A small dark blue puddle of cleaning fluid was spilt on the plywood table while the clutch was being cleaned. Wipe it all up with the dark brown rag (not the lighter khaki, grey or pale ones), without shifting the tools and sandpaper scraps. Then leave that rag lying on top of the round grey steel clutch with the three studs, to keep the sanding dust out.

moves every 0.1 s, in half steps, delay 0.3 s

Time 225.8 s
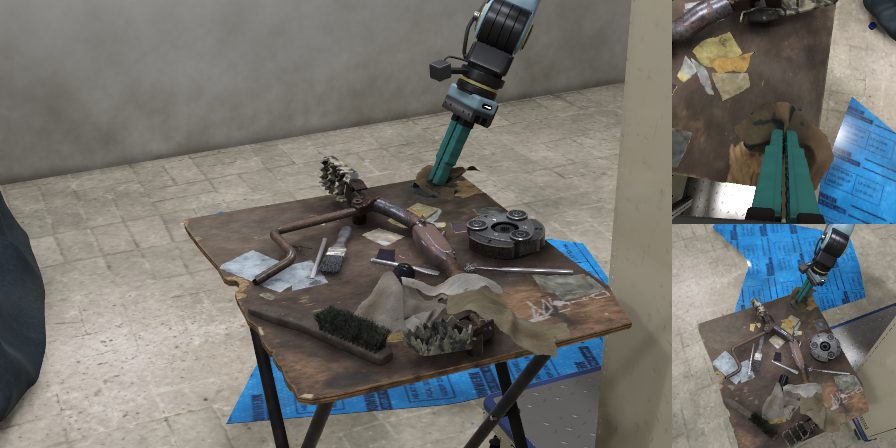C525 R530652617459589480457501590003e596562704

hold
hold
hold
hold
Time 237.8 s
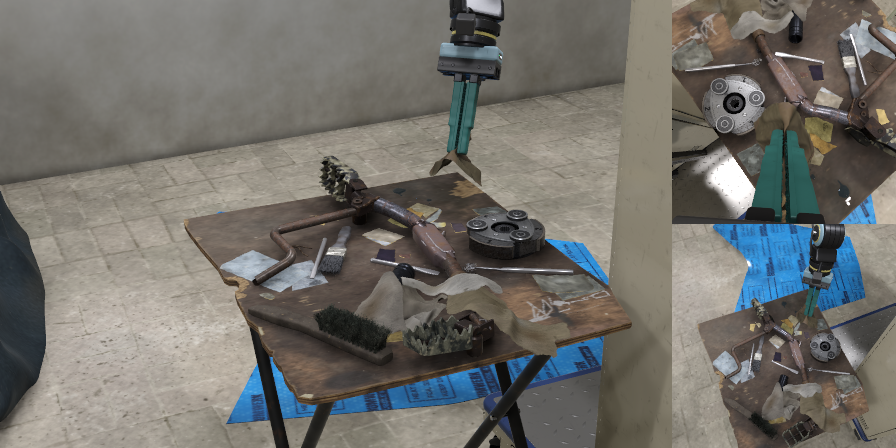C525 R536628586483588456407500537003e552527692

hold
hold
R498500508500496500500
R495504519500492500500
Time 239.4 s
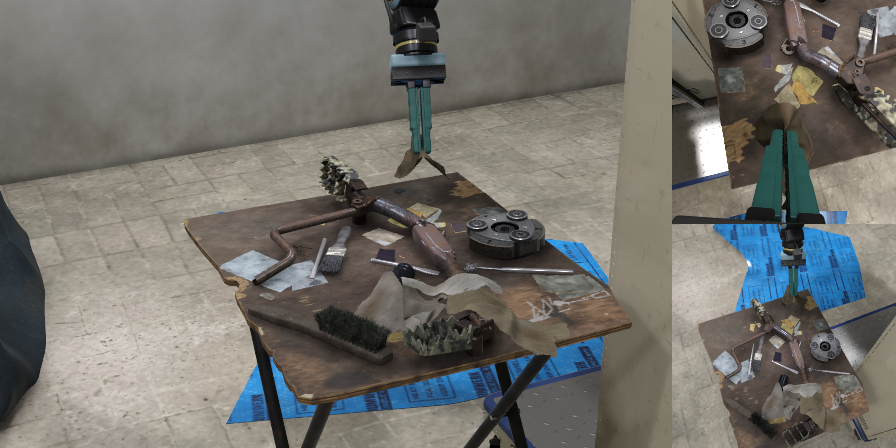C525 R525640613503584447400500496003e537499675

R502530499
R502522499
R502512499
hold
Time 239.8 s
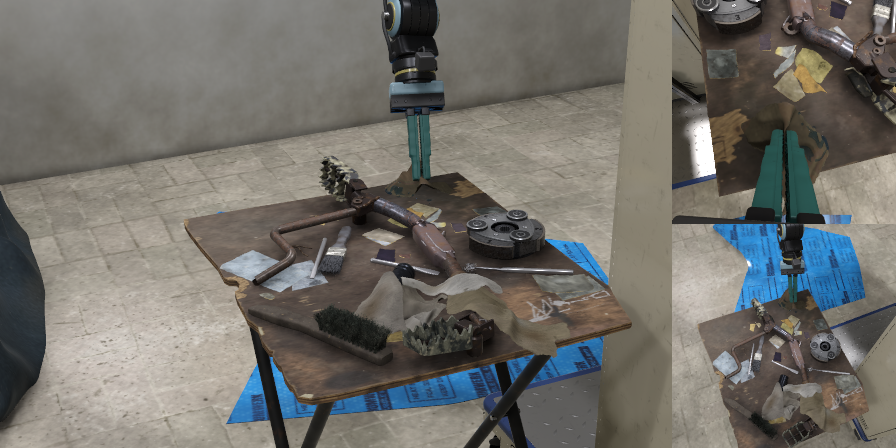C525 R525650613503585447400500496003e536510674

R505500497
R509500495
R512500493
R514500492
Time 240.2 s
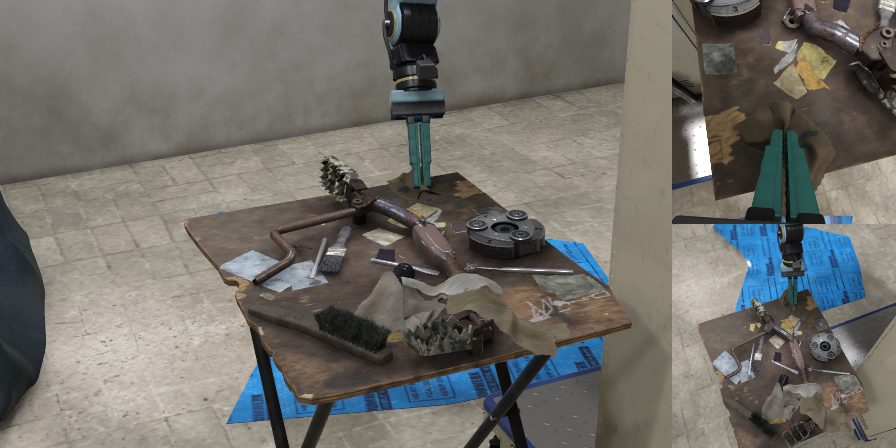C525 R525652613502585447400500496003e536513675

R515500491
R517500490
R518500487
R516500488
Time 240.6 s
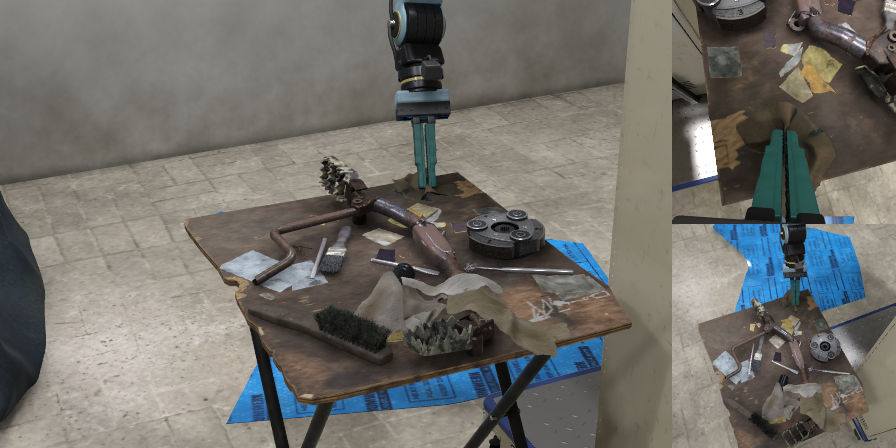C525 R528652612502585447400500496003e537514676

R517500490
R517500490
R515500491
R514500489
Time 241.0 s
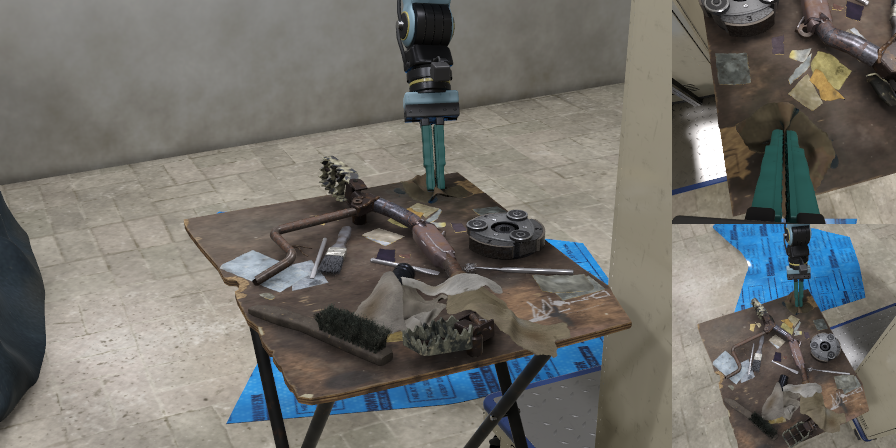C525 R531652610502585447400500496003e538515678

R513500490
R509500495
hold
R498500501
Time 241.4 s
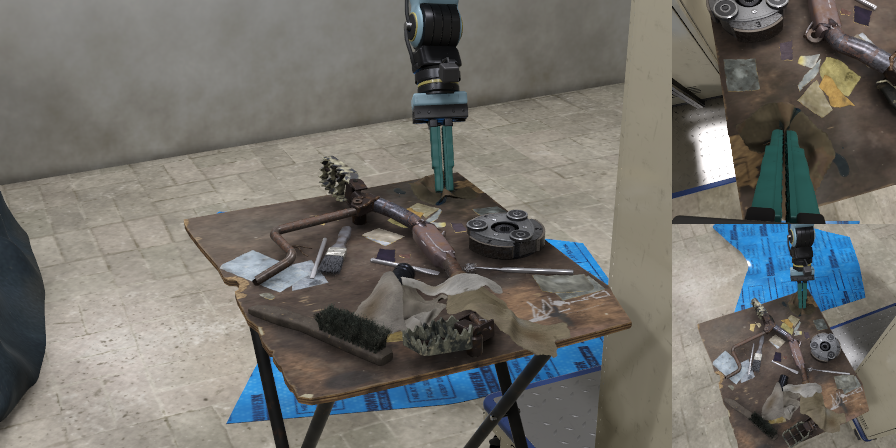C525 R534652608502585447400500496003e540516680

R493500504
R488500507
R485500509
R485500509
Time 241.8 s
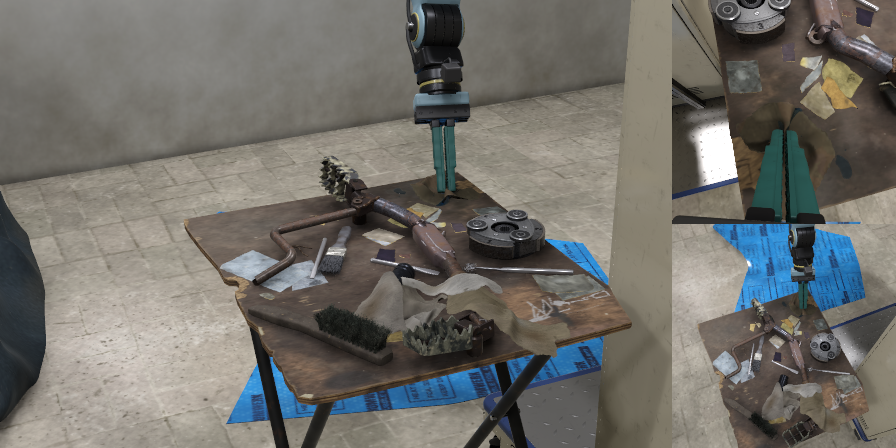C525 R534652608502585447400500496003e540517680

R485500509
R485500509
R485500509
R486500508
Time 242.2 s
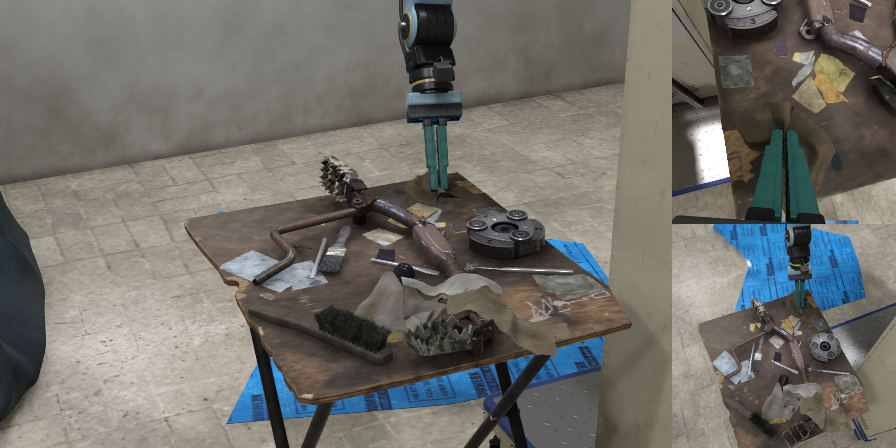C525 R531652609503584446400500496003e539515678

R490500506
R493500504
hold
R498500501
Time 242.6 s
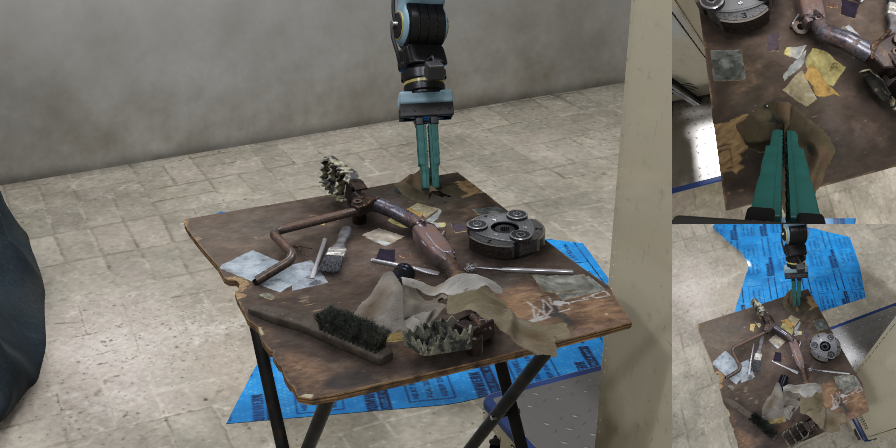C525 R528652611503584447400500496003e537514676

hold
hold
hold
hold
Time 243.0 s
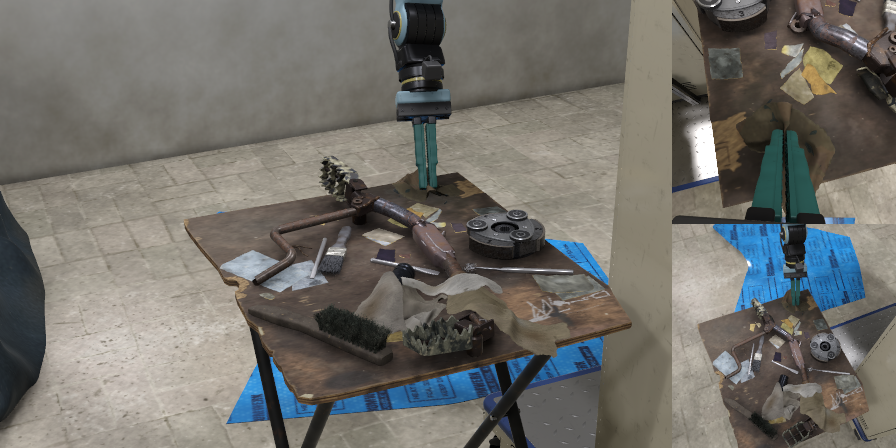C525 R528652612503584447400500496003e537514676

R504500502
R508500505
R510500506
R513500506
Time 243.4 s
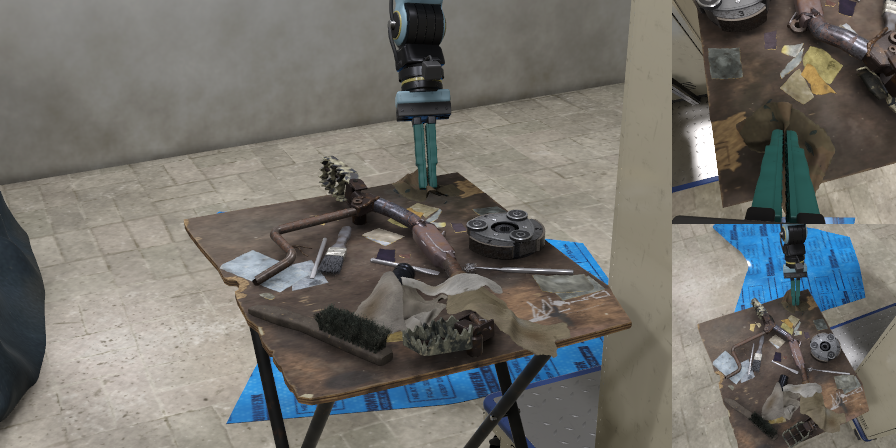C525 R528652612503584447400500496003e537514676

R516500507
R517500509
R517500509
R517500506
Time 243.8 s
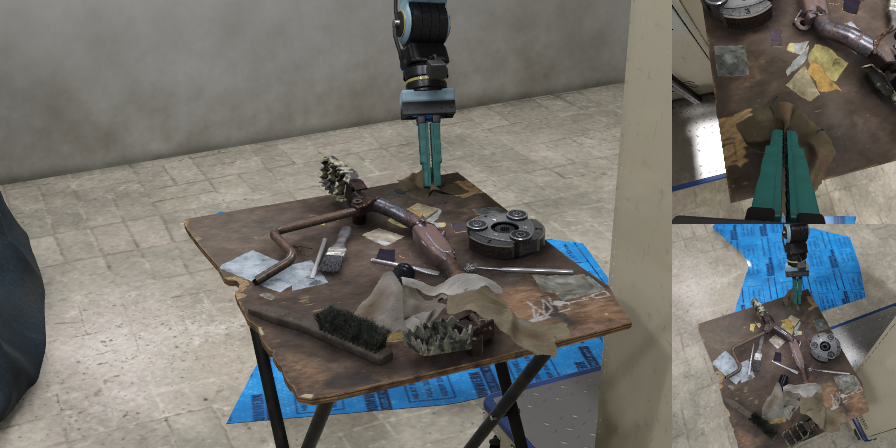C525 R530652613502585447400500496003e538514678

R517500501
R515500498
R512500493
R509500488
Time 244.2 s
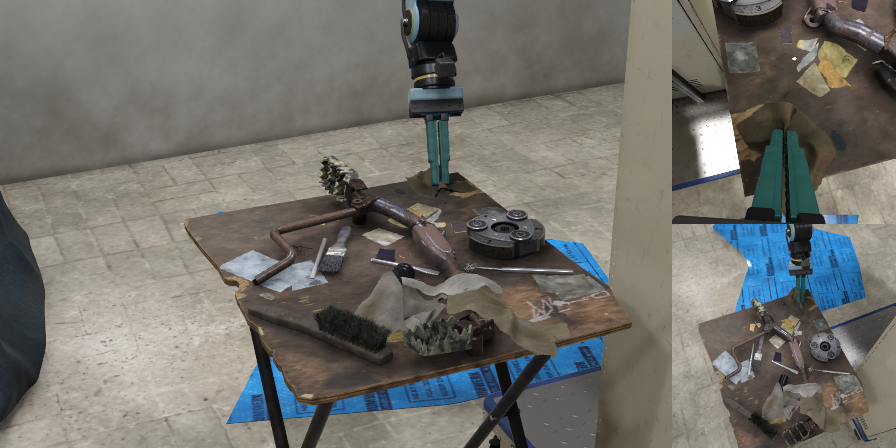C525 R533652615502584447400500496003e541514681

R507500484
R506500483
R505502481
R502502480
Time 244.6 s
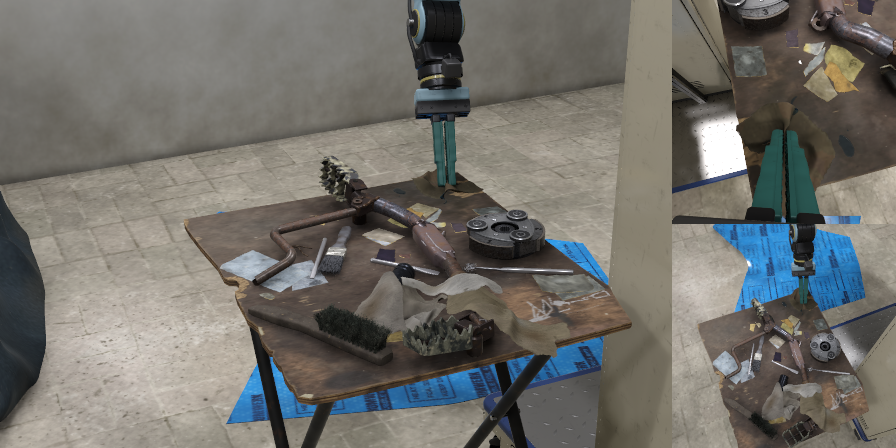C525 R535652613502585447400500496003e542515682

R500500481
R500500481
R496502486
R490500494
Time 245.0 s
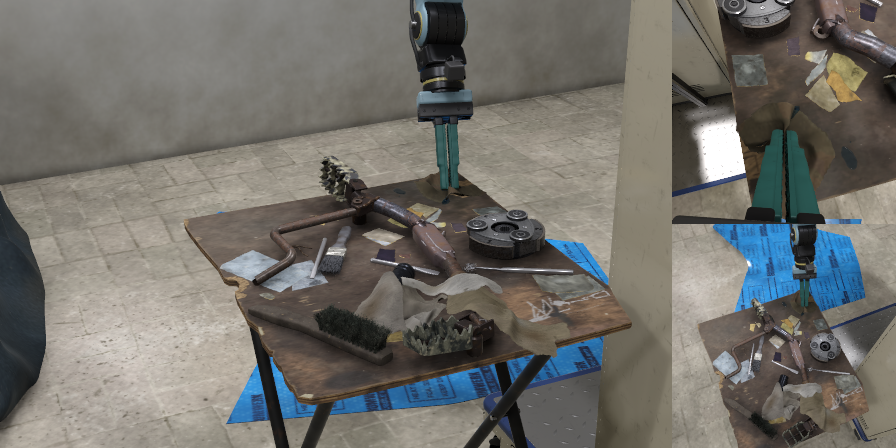C525 R536652610502585447400500496003e542516682

R485500502
R485500506
R486500508
R487500510
